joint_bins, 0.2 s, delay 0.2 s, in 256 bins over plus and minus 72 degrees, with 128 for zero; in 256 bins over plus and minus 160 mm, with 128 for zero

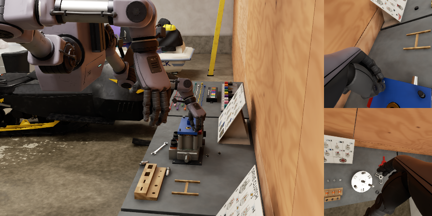R joints 1 118 97 -71 82 -137, 377 -456 1452, -40 23 -89, 71 -54 -46, 96, tips 15 -12 123, 26 105 124, 5 106 125, -16 106 122, -40 102 103. L joints 4 44 77 77 -65 -65, 432 497 990, 0 0 -100, -69 72 0, 5, tips 16 -36 124, 21 -57 125, 5 -55 124, -12 -42 56, -28 -40 51. Torso joints 698. Base. Camera 559 -1317 1753, -16 93 -33, 99 16 -2

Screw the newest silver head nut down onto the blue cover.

128 128 128 128 128 128 255 128 128 128 128 128 128 128 128 128 128 128 128 128 128 128 150 119 99 106 108 87 7 129 135 130 129 122 130 128 125 128 128 128 128 128 128 128 128 128 128 128
